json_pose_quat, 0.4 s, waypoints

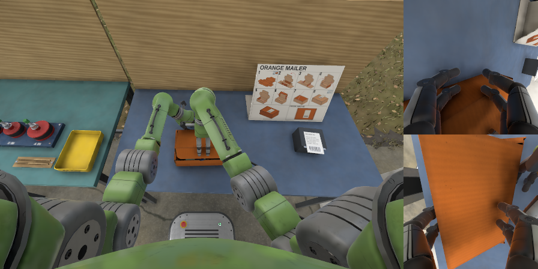R 455 -6 909, -9 -1 -100, 100 3 -9, 103, tips 18 -62 146, 18 58 146, -18 58 147, -18 -62 146. L 576 15 841, 5 -59 -80, -3 -81 59, 40, tips 18 28 147, 18 -28 147, -18 -28 146, -18 28 147. Base. Head 0 60. Camera 100 1 1592, 50 0 -87, 0 -100 0
{"right": {"position": [0.455, -0.006, 0.909], "rotation": [0.029, -0.696, -0.717, 0.033], "gripper": 0.103, "thumb": [0.018, -0.062, 0.146], "index": [0.018, 0.058, 0.146], "middle": [-0.018, 0.058, 0.147], "ring": [-0.018, -0.062, 0.146]}, "left": {"position": [0.576, 0.015, 0.841], "rotation": [0.311, 0.950, -0.006, 0.030], "gripper": 0.040, "thumb": [0.018, 0.028, 0.147], "index": [0.018, -0.028, 0.147], "middle": [-0.018, -0.028, 0.146], "ring": [-0.018, 0.028, 0.147]}, "base": [0.000, 0.000, 0.000], "head": [0.000, 1.048]}

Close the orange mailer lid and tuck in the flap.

{"right": {"position": [0.451, -0.006, 0.890], "rotation": [-0.010, -0.696, -0.718, -0.012], "gripper": 0.084, "thumb": [0.018, -0.053, 0.147], "index": [0.018, 0.049, 0.147], "middle": [-0.018, 0.051, 0.147], "ring": [-0.018, -0.053, 0.148]}, "left": {"rotation": [0.311, 0.950, -0.005, 0.030], "thumb": [0.018, 0.029, 0.146]}, "head": [0.002, 1.047]}
